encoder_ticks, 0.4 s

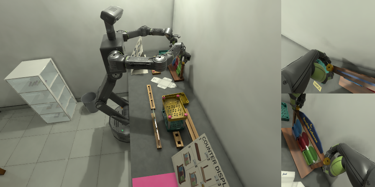R joints 91 22 -93 75 77 -54 26, 617 -32 207, -1 0 -100, 85 53 -1, 27, tips 15 26 124, 24 66 125, 6 68 125, -10 40 66, -22 39 59. L joints 81 37 -76 84 44 -97 88, 608 267 210, 1 -1 -100, -68 -73 0, 28, tips 15 -25 124, 23 -69 125, 6 -68 125, -10 -40 66, -22 -39 59. Torso joints 449. Base. Camera 188 -1118 925, 1 72 -69, 99 -9 -8
3087,2303,992,2906,2919,1432,2344,27,15,26,124,24,66,125,6,68,125,-10,40,66,-22,39,59,2970,2467,1183,3001,2553,942,3046,28,15,-25,124,23,-69,125,6,-68,125,-10,-40,66,-22,-39,59,449,0,0,2048

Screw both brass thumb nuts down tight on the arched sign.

3087,2303,993,2906,2918,1431,2346,7,16,34,122,23,60,124,6,62,124,-10,40,64,-21,39,58,2969,2467,1183,3001,2554,943,3045,20,15,-30,124,23,-65,125,6,-63,125,-10,-41,65,-22,-39,59,449,0,0,2048
